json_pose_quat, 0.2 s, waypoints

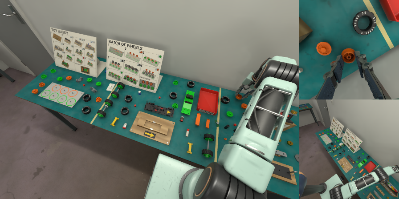R 701 -238 60, 14 -5 -99, 37 93 0, 31. Base. Camera -12 160 767, 53 20 -82, 35 -94 0
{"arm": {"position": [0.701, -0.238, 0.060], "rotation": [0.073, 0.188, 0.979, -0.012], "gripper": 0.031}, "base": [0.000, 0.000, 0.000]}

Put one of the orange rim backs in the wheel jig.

{"arm": {"position": [0.685, -0.219, 0.099], "rotation": [0.071, 0.195, 0.978, -0.012], "gripper": 0.024}}
